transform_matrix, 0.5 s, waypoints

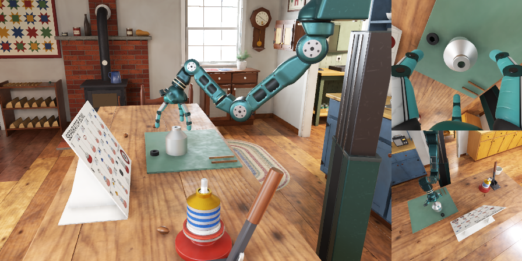R 591 -36 146, -1 1 -100, -91 -41 0, 141, tips 0 -79 153, 68 39 152, -68 39 152. Base. Camera 299 1207 525, 16 -94 -31, -99 -17 0
matrix: 0.408 -0.913 -0.005 0.591 -0.913 -0.408 0.011 -0.036 -0.012 0.001 -1.000 0.146; gripper: 0.141; thumb: 0.000 -0.079 0.153; index: 0.068 0.039 0.152; middle: -0.068 0.039 0.152
base: 0.000 0.000 0.000

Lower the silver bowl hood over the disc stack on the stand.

matrix: 0.383 -0.924 -0.001 0.596 -0.924 -0.383 0.004 -0.050 -0.004 0.000 -1.000 0.143; gripper: 0.142; thumb: 0.000 -0.079 0.152; index: 0.069 0.039 0.152
base: 0.000 0.000 0.001
